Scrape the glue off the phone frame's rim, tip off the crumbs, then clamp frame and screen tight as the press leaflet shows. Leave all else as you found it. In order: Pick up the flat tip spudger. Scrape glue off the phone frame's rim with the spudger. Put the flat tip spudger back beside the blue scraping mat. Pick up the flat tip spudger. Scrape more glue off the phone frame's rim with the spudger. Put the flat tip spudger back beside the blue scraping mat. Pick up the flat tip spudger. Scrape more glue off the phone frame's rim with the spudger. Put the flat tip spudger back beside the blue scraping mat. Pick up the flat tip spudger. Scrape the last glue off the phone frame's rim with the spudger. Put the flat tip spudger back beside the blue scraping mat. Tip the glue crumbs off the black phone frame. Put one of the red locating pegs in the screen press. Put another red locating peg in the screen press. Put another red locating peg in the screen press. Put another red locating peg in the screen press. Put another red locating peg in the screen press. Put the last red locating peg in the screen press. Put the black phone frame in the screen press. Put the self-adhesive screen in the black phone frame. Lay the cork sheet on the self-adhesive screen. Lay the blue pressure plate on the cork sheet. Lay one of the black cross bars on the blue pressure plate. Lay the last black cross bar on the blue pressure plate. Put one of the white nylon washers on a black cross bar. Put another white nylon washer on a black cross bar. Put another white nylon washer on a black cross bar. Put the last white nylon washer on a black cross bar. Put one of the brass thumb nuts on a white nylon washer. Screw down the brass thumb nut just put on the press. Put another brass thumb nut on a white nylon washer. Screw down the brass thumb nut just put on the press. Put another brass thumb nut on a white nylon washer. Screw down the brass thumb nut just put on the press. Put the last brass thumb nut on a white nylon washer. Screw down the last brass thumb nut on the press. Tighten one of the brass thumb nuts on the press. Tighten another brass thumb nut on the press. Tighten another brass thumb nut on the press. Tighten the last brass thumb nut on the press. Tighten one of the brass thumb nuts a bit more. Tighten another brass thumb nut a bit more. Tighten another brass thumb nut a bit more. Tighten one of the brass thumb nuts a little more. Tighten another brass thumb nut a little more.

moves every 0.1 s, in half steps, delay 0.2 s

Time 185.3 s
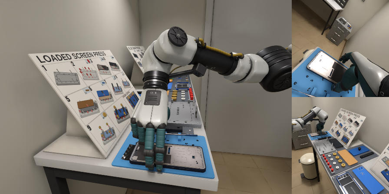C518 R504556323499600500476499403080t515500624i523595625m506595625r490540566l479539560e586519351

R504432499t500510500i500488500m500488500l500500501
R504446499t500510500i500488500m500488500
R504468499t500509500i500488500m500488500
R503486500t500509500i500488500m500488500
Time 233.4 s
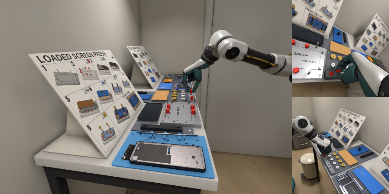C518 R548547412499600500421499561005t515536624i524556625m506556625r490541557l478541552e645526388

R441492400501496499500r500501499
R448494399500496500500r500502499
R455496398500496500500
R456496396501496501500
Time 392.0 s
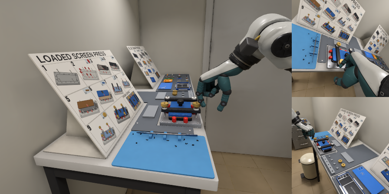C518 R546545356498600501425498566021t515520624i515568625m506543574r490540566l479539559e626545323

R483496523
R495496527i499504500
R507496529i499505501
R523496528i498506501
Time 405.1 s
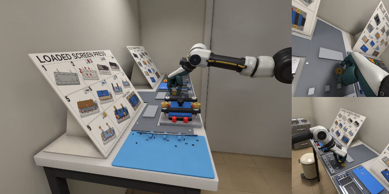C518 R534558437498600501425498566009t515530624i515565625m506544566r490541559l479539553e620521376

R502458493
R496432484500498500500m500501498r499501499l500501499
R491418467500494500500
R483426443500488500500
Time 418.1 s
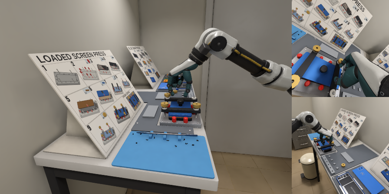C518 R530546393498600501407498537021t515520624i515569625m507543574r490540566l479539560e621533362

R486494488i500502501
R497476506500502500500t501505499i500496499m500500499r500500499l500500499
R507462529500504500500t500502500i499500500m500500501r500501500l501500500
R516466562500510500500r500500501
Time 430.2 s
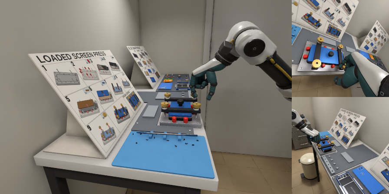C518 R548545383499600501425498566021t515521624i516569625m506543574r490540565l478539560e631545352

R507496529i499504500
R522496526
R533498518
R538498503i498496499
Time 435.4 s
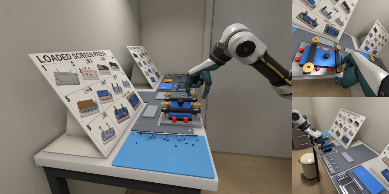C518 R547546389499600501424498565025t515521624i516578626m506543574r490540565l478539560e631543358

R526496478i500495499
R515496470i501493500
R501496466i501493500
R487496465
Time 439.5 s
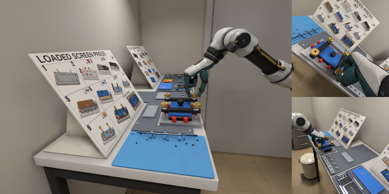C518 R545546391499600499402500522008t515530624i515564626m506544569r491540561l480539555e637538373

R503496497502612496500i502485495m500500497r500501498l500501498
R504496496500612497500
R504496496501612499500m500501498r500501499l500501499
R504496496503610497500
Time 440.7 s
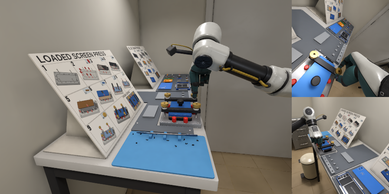C518 R545546391499600500520500598010t516529624i516563625m506545563r490542556l478542551e611530345

hold
hold
hold
R503496497499496499500t501508498i501491497
R503496497499492499500t500501500i500499500
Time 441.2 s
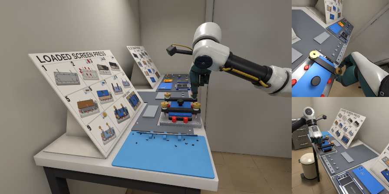C518 R545546391499600501521500598010t516529624i516563626m506545563r490543556l478542550e611530345

R503496497499490499500t500498500i500502500
R502494496500488500500t500496500i500504500
R497482494500474500500t500494500i500506500m500499502r500499502l500499501
R491472490500454500500t499496500i499505500m500499506r500500504l500499503
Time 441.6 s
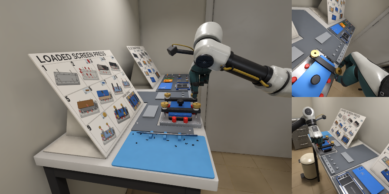C518 R545546391500600500516500599012t516528624i516565626m506545563r490543556l478542550e611530345

R479472484500428500500m500498507r500499504l501498506
R470482476500408500500m500499507r500498507
R457488468500398500500m500500503l500500502
R451494464500396500500m500500502r500499504l500500502
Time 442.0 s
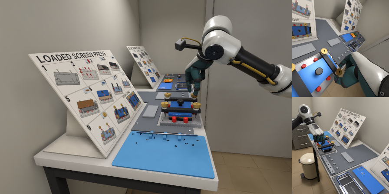C518 R542542389500600500476500597019t515523624i515571626m506543569r490542560l478540555e614533345

R445494461501394501500m500500502r500500502l501499502
R444496459500394503500l501499503
R444496459499394501500m500501502
R445496461499396501500
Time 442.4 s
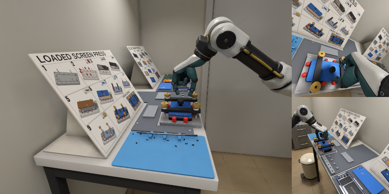C518 R531541382501600501416500554019t515523624i515571626m506542572r490540565l479539558e617535349

R445496461499396501500
R448496461499398501500
R463500472499412501500
R477506481499426501500
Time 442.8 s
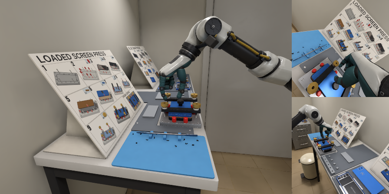C518 R519542374501600501402501481019t515523624i515571626m506543574r490540566l479539559e612527355

R489512488499440501500
R493516493499456501500
R499516496499472501500
R502508496
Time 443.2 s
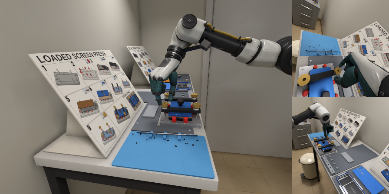C518 R514544371500600500423500436019t515523624i515571626m506543574r490540566l479539559e603511357

hold
hold
hold
hold
Rt500504500i500494499
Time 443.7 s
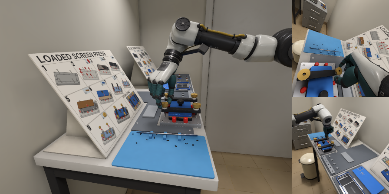C518 R513546371500600500429500430019t515523624i515571626m506543574r490540566l479539559e601506357

R503496497501504499500
Rt500504500i500494500
R504496496500506500500t500504500i500496500
R503496497500518500500i500499500
R504498499500536500500t500504500i500501500
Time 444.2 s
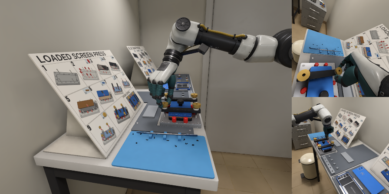C518 R513546371500600500427500431012t515527624i515566625m506543574r490540566l479539559e601506357

R503496497500560500500t500504499i501493498
R504496496500580500500t501515495i502481494m500500497r500500498l500501498
R503496497501590501500t503524491i504472489r500500497l501500497
R503496497501596501500t504525491i505472489m500500497l501500497
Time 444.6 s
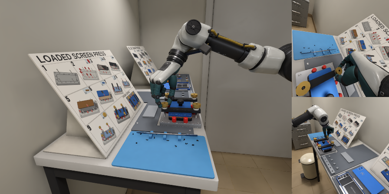C518 R513546371501600500409500458010t514530624i515565625m506543574r490540566l479539559e605516356

R503496497500598500500t504524491m500500497r500500497l501500497
R503496497500598500500t504523491i505475490m500500497r500500497
R503496497501598499500t503521492i504477491m500500497r500500497l500500498
R502496496501598499500t503520493i501478491m500500497r500500497l500500498
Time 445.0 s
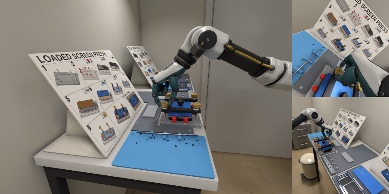C518 R513547370500600499403500526008t515531624i515564625m507544570r490540562l479539555e609527346

R499496496501598499500t506522492i499474489m500500497l500501498
R501496499501596499500t505522492i503476491m500500497r500501497l500501498
R503494497500580500500t504521493i504478492m500500497
R503494497500564500500t503520494i503480493m500501498l500501499
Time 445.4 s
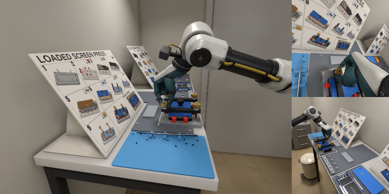C518 R513547370500600500443500582008t515530624i515563625m507544566r490540559l479540553e604522335

R501496499500554500500t503518494i503480493r499501499
R501496499501546499500t503517495i503482494m500501499l500501499
R503494497501528499500t503517495i503483495r500501499
R503496497500510500500t503516495r500502499
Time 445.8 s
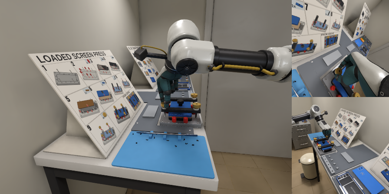C518 R513547370500600500485500599009t515530624i515563625m507544563r490541557l479541551e597510331

Ri502484495
Rt503515496i502485495
Rt503513497i502487496
R503496497500498500500t501506499i501494499
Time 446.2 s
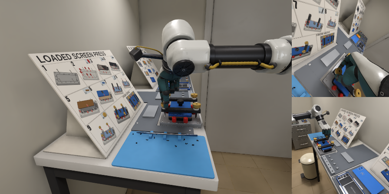C518 R513547370500600500494500600009t515530624i515563625m507545563r490543556l478541551e595503331

R503496497500496500500t500499500i500501500
R503496497500494500500t500498500i500502500
R504496499500492500500t500496500i500504500
R506486497500480500500t500494500i500506500m500500502r500499502l500499502
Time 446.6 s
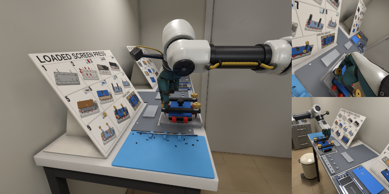C518 R513546370500600500492500600012t515528624i515565626m507545563r490543556l478541551e595503331

R509474498501464501500t500496500i500505500m500498507r500498506l500498505
R513472496501446501500i500502500m500499508r500499504
R519478497500432500500m500499507r500497504
R523486495500422500500m500500502r500498504l501500502
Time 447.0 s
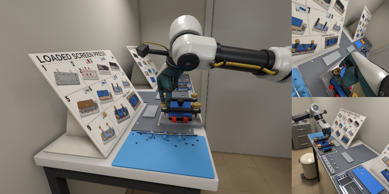C518 R514544370500600500473500596019t515523624i515571626m507543567r490541560l478540554e598511331

R529490493500412500500m500500502
R536492489500404500500m500500502l500500502
R542492489500400500500r500501502l500500502
R542494489500398500500m499500502
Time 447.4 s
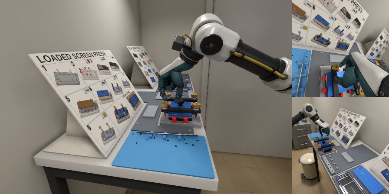C518 R519542369500600500424500565019t515523624i515571626m507543572r490539564l479539557e607526335

R542494489500398500500l501500502
R542496489500398500500
R544496489499398499500
R544496489499398499500
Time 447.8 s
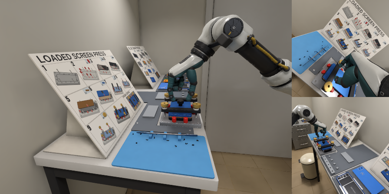C518 R527541367500600501400500498019t515523624i515571626m506543574r490540566l479539559e616534348

R542496489497398500500
R537500490497400500500
R527504494499406499500
R517510495499420499500
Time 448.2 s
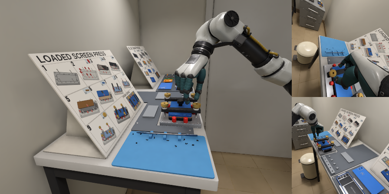C518 R536542365499600501428500431019t515523624i515571626m506543574r490540566l479539560e619531363

R510514496499444499500
R506518497499468499500
R504510499500486500500
R503500497500496500500
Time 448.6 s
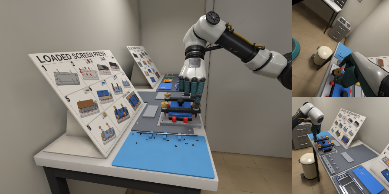C518 R539545364500600500470500405019t515523624i515571626m506543574r490540566l479539560e613523364

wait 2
Rt500501500i500497500
R501496499500502500500t500505500i500494500
R501496499500504500500i500493500
R501498499500506500500t500505500i500494499
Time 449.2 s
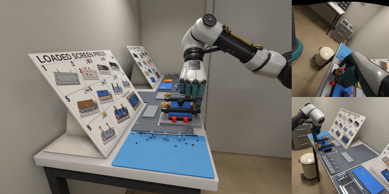C518 R539546364500600500474500404019t515523624i515570626m506543574r490540566l479539560e613523363

R503498497500508500500t500504500
R504496499501518501500t500500499
R503496500501534501500t501508498i501490498m500501499r500500499l500500499
R501496499500566500500t502517495i503481494m500500497r500500497l500500497
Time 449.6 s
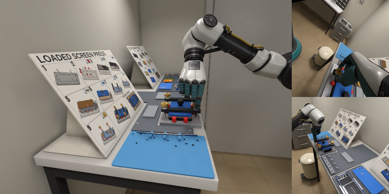C518 R539546364500600500470500405011t515528625i515564625m506543574r490540566l479539560e613523364

R501496499500594500500t503524492i504474490
R503496500500608500500t503522492i504476490m500500497r500500497l501500497
R503496500500612500500t503519494i504478492m500500497r500500497l501501498
R501496499500610500500t503517495i504480493m500500497l501501498
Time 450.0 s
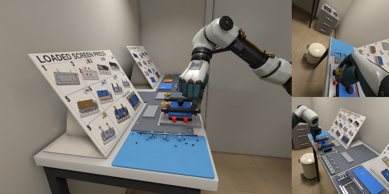C518 R539546364500600500432500426008t515530624i515563625m506543572r490540563l479539557e622532365

R503496497500608500500t502515496i502482494m500500497r500500497l500500498
R504496499501606499500t502513496i501484494m500500497l500500498
R504496499501608499500t502511497i501485495m500500497r500501497l500500498
R504496499503610497500t501510497i502486495m500500497l500501498
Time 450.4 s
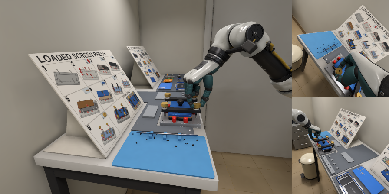C518 R539546364499600499400499496009t515530624i517563626m506543568r490540560l479540555e627542353

R504496499503610497500i502486496m500500497
R504496499503610497500m500501498r499501498l500501499
R504496499501612499500t501513496i503483494l500501499
R504496496500612497500m500501499r500501499
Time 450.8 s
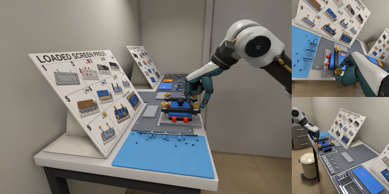C518 R539546364499600499426500567009t516530624i515564625m506544564r490541558l479541552e622542333

R504496496500610497500t501514496r500502499
R504494496502578496500t502516495i502482494
R506494497502534496500t503518495i502481494
Rt505518494i502481493
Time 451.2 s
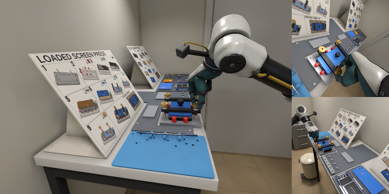C518 R538546365499600499496501600010t514529624i516563625m506545563r490542556l478542551e612532326

R507494496t505518495i502482494
Rt505516495i502484494
R503496497500500500500
Rt504516496
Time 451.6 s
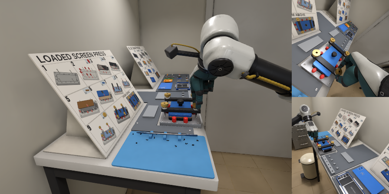C518 R538546365499600500511500599010t514528624i516562625m506545563r490543556l478542551e609529326

Ri502485495
Rt505516496
R501496499500500500500
hold
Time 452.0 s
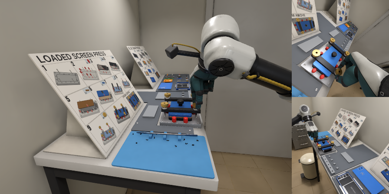C518 R538546365499600501511500599010t514528624i517562625m506545563r490543556l478542551e609529326

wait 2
R504496496499498499500t505513496i501488496
R506496495500496497500t502505499i500495499
R506496495500494497500t500499500i500501500
R504494496499490499500t499497500i500503500
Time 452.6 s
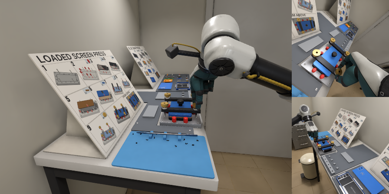C518 R539546365499600500509500600010t514528624i516562625m506545563r490543556l478542551e609530326

R501482501500474500500t499495500i500504500
R494470511500454500500t500495500i499506499m500499505r500499502l500500502
R485472528500426500500t501498500i499505500m500498507r500498506l501498505
R474482543500406500500m500499508r500498504l500499503
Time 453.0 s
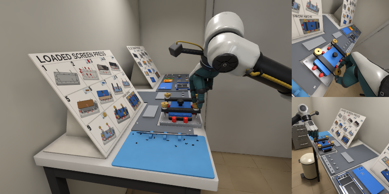C518 R539544365500600500495500600016t514524624i516566626m506545563r490543556l478542551e610531326

R468490557500396500500m500500506r500497504l501498505
R462492565501394501500m500501504r500498504l500499504
R462494568500394503500m500500502
R462496565499394501500m500500502l500500502
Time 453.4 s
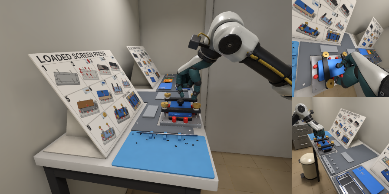C518 R533542375501600500434501575019t515523624i515571626m506543572r490540562l479540557e614535337

R463494564499400501500r500501501
R465496559499406501500r500501501
R473498547500416503500r500501501
R482504533500428503500r500500501
